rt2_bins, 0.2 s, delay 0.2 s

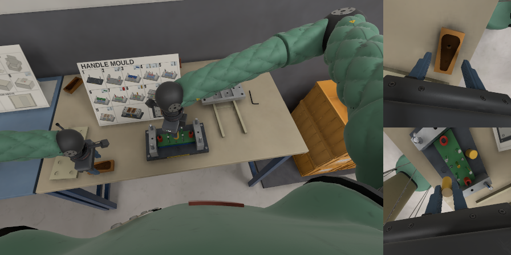R 480 -1 1023, 1 0 -100, 94 -35 1, 21. L 444 339 902, 0 0 -100, -100 -2 0, 62. Base. Head -9 60. Camera 129 -6 1655, 49 -8 -87, -15 -99 0

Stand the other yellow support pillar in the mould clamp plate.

0 127 128 103 128 128 128 255 128 128 128 128 128 128 111 128 128 128 128 128
